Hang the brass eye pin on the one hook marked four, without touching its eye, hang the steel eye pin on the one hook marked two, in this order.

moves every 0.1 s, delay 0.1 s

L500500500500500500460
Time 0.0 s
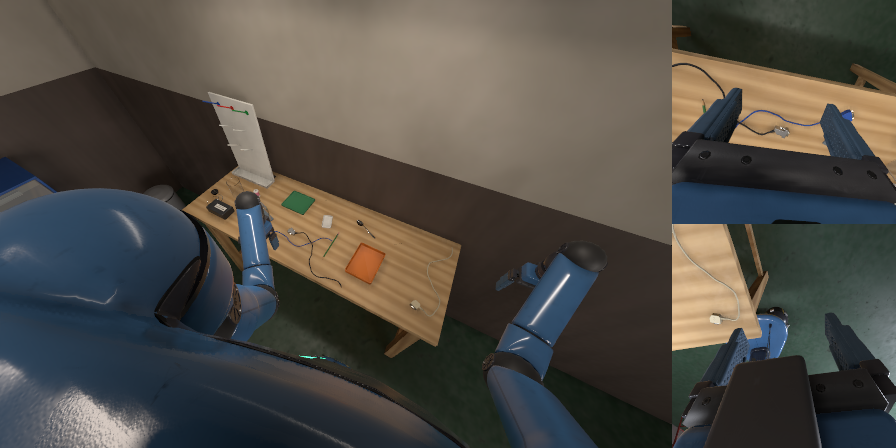C553 R640669314500600500589500454094e589635258 L429689374500600500411500546094e450647298

L506499500500497500460
L514498501500493500460
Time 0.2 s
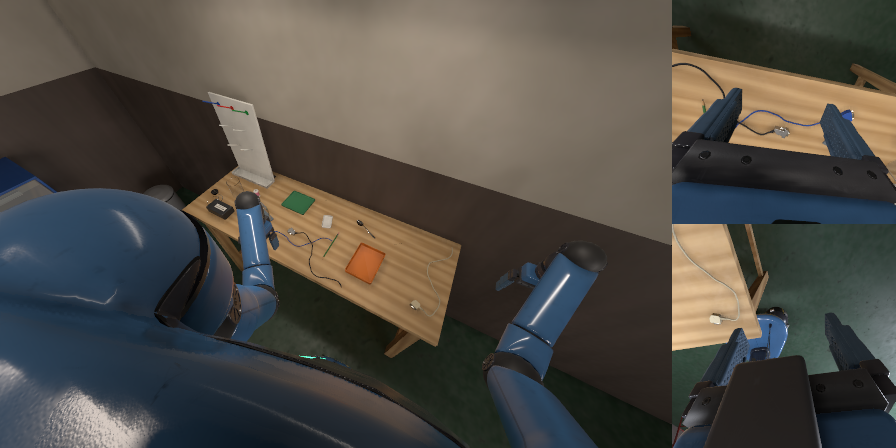C553 R640669314500600500589500454094e589635258 L429689374500600500411500545094e450647299

L527497502500487500460
L541496502500481500460
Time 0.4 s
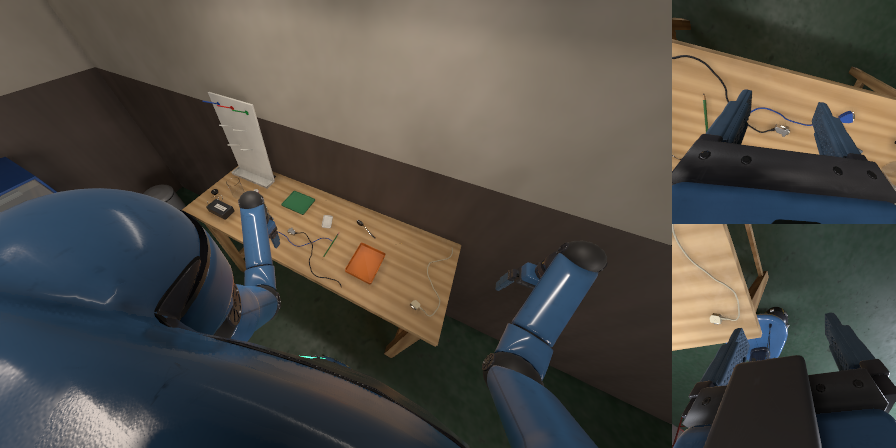C553 R640669314500600500589500454094e589635258 L433689374500600500408500539066e451647298

L550495502500477500460
L555494502500475500460
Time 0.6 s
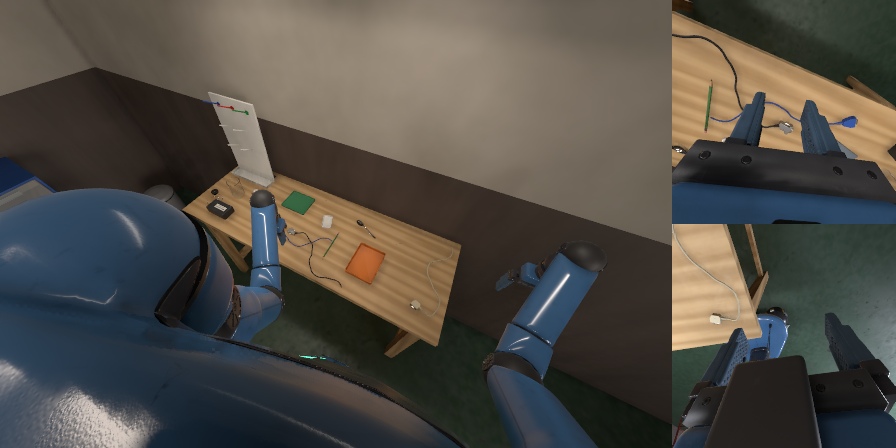C553 R640669314500600500589500454094e589635258 L443688375500600500403500523037e454647298

L557495501500474500470
L557496500500473499500
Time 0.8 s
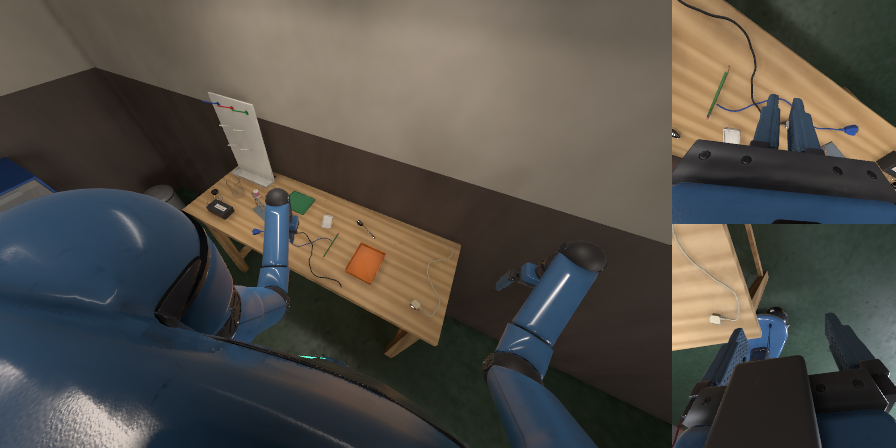C553 R640669314500600500589500454094e589635258 L456686375499600500400499504008e457647298

L557496499500473499500
L557496499500474499500
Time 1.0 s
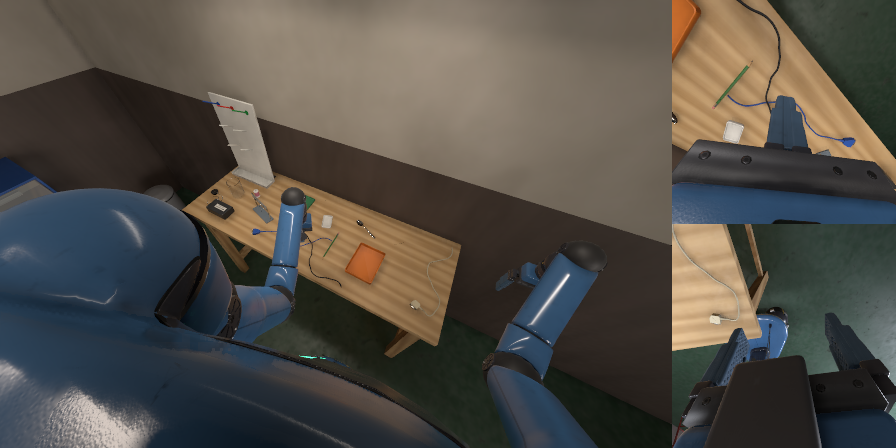C553 R640669314500600500589500454094e589635258 L469686375499600500401499483000e460647298

L557496498500474499500
L558497497500473500500
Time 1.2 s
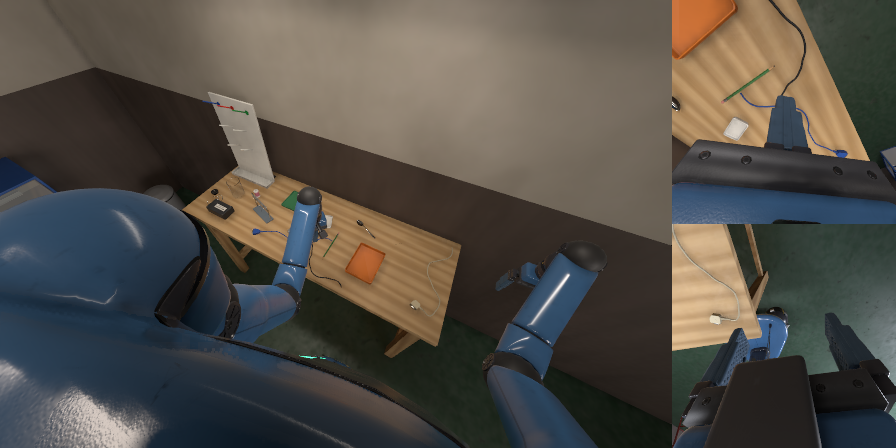C553 R640669314500600500589500454094e589635258 L481685375500600500407500464000e464646299

L558497497500473500500
L557496497501474499500
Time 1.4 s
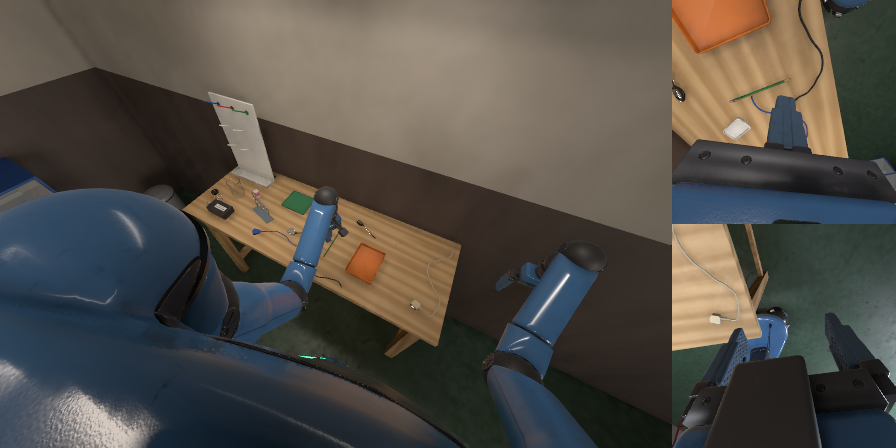C553 R640669314500600500589500454094e589635258 L494684374499600500416499445000e469645301

L557496497501474499500
L557496496500474499500
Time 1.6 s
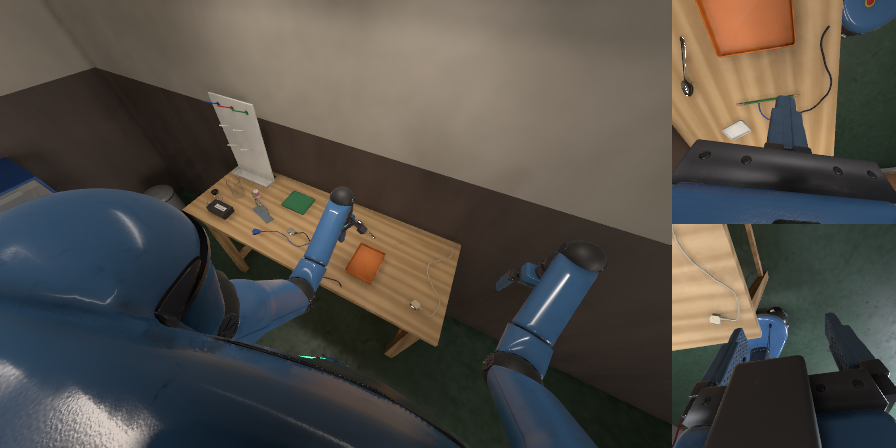C553 R640669314500600500589500454094e589635258 L507683374499600500429500430000e473644303

L557495496500474499500
L557495496500474499500
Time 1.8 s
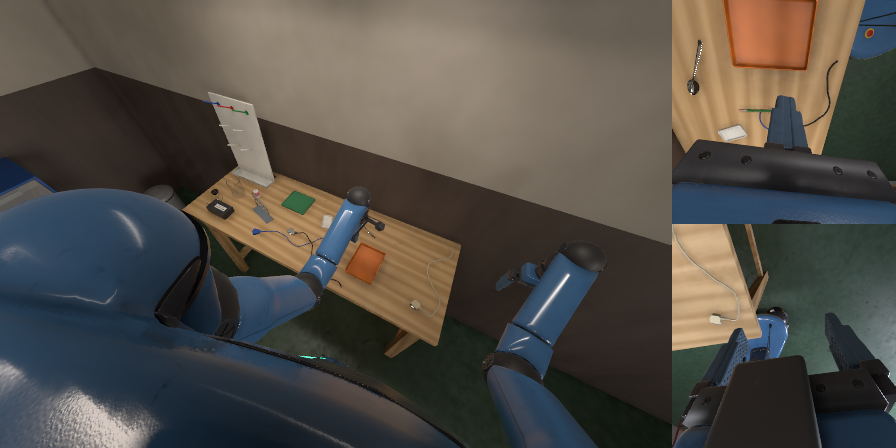C553 R640669314500600500589500454094e589635258 L520683373499600500445500417000e479642305

L556495496500474499500
L557494496500474499510
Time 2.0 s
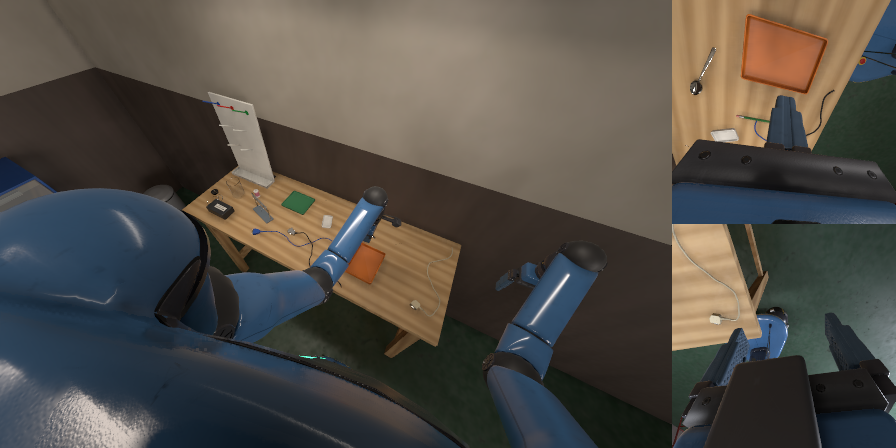C553 R640669314500600500589500454094e589635258 L533682372499600500462499407000e486638308

L557493496500474500509
L557493497501474500500
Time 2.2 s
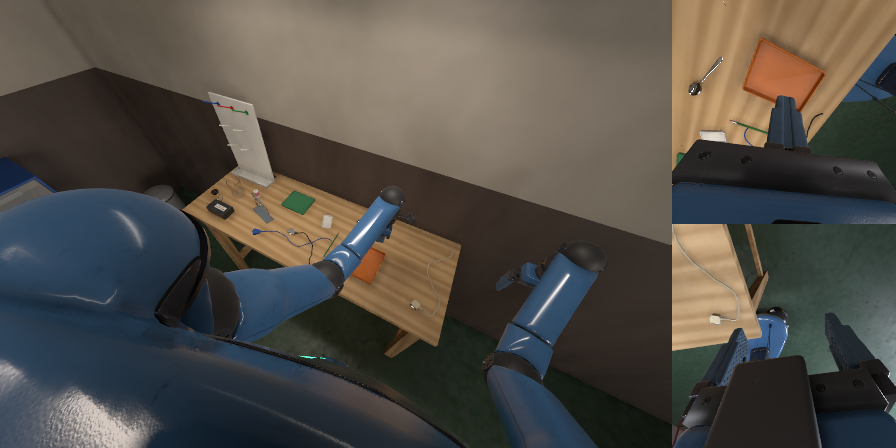C553 R640669314500600500589500454094e589635258 L546680371499600499482499402000e493634310

L553493498501476499500
L547493498500479499500
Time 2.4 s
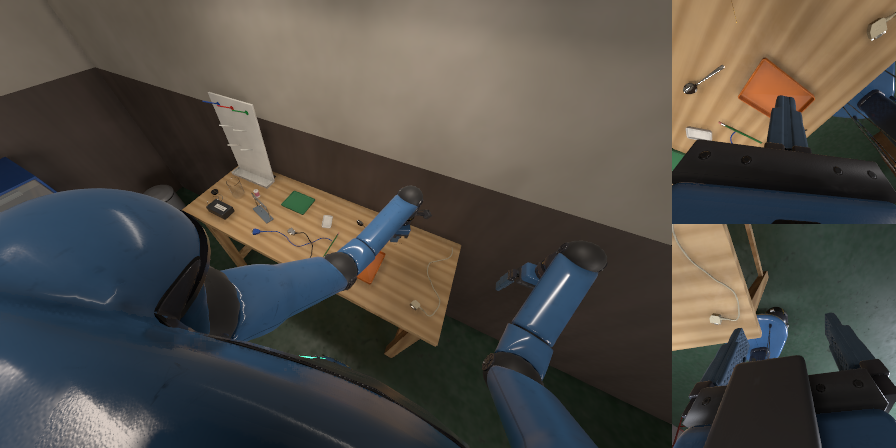C553 R640669314500600500589500454094e589635258 L558679371499600500501500400000e501628313

L536494499500484499500
L523495500501489499500
